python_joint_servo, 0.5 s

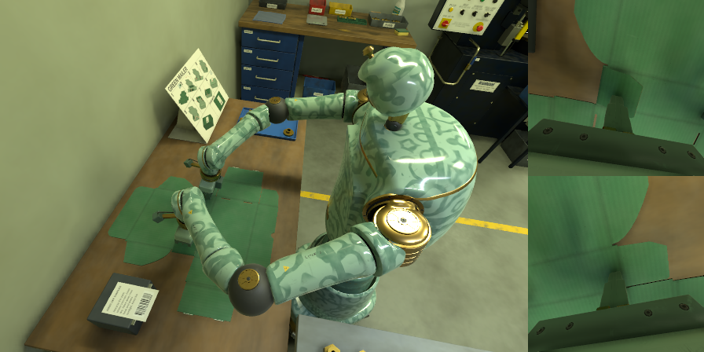R joints 89 4 -96 61 102 -90 86, 594 -14 817, 14 -1 -99, 1 -100 1, 0. L joints 90 32 -92 82 103 -91 78, 593 185 839, 13 -1 -99, -1 -100 1, 0. Torso joints 268. Base. Camera 345 559 1609, 6 -67 -74, -98 -16 7
right.servo_j([1.558, 0.076, -1.671, 1.071, 1.786, -1.562, 1.496])
right.gripper.move(0.000)
left.servo_j([1.566, 0.567, -1.604, 1.425, 1.797, -1.580, 1.354])
left.gripper.move(0.000)
torso.move(0.268)
base.move(0.000, 0.000, 0.000)

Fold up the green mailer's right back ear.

right.servo_j([1.579, 0.329, -1.651, 1.293, 1.792, -1.579, 1.465])
left.servo_j([1.521, 0.544, -1.606, 1.387, 1.748, -1.536, 1.330])
